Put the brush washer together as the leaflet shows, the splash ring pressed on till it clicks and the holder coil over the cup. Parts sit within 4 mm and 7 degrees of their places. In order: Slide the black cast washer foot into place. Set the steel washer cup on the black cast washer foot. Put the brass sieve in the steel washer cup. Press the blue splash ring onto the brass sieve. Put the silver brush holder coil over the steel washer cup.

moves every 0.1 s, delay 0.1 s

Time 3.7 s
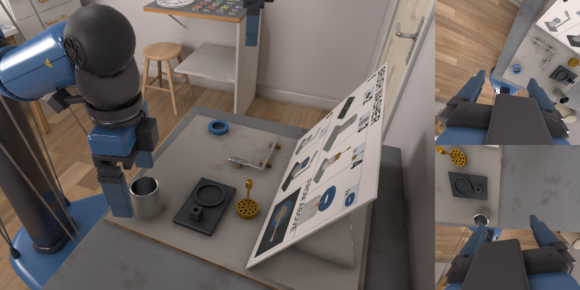C540 R468596335500600500489500401094e404563375 L522580451500600500489500401094e449542477

hold
B501504500
B504513500
B508525500
B511536500
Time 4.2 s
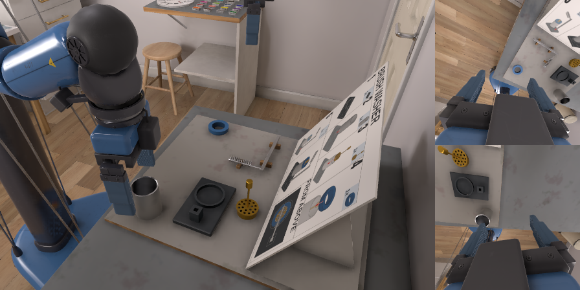C540 R469597337501600500489500401094e405563377 L523580454500600501489501401094e450542480

B514547501
B517554501
B518558501
B518558501
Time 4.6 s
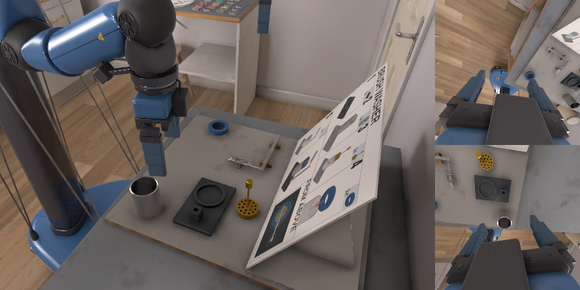C540 R479596359500600500489500401094e413563396 L532580476500600500489500401094e458542498

B518556500
B516552500
B514546500
B511536501
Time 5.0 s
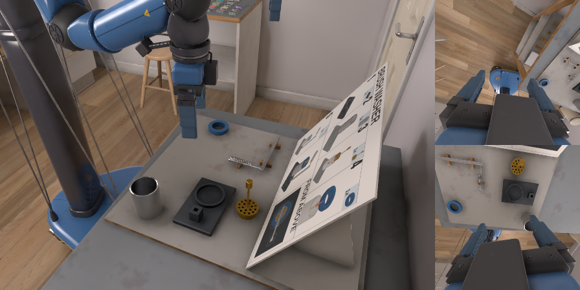C540 R490596383500600500489500401094e424563420 L543580500500600500489500401094e469542523

B508525501
B504513500
hold
hold
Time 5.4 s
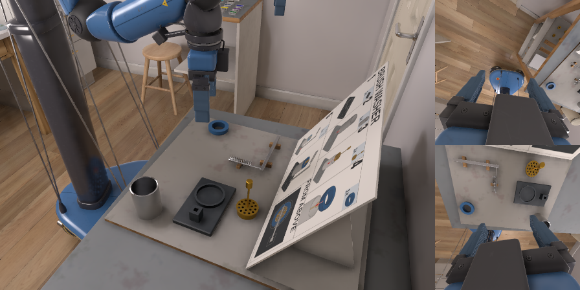C540 R494596393500600499489499401094e429563431 L547581510500600499489499401094e474542534

R498501496
hold
hold
hold
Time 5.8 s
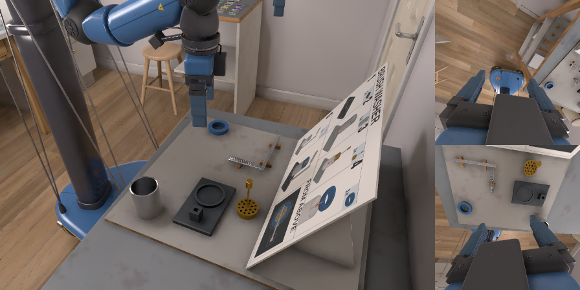C540 R493596391500600500489500401094e429563431 L546580507500600500489500401094e474542534

hold
hold
hold
hold
